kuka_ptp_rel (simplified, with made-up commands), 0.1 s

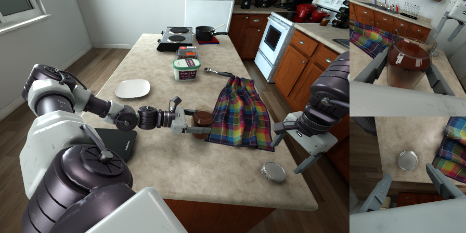R joints 118 -12 -130 69 -54 42 -160, 560 60 1021, 0 0 -100, 43 90 0, 88. L joints 44 90 -89 118 27 11 -112, 493 332 1010, 80 -57 -17, -58 -81 0, 82. Torso joints 737. Camera 109 68 1454, 47 56 -68, 76 -65 0

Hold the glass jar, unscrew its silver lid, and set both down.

R: PTP_REL {A1 0.47, A2 -0.05, A3 -0.01, A4 -0.15, A5 -0.14, A6 0.56, A7 -0.14}
L: PTP_REL {A1 -0.52, A2 0.24, A3 -0.01, A4 -1.21, A5 1.89, A6 -1.88, A7 1.46}
L: GRIP(72.5)
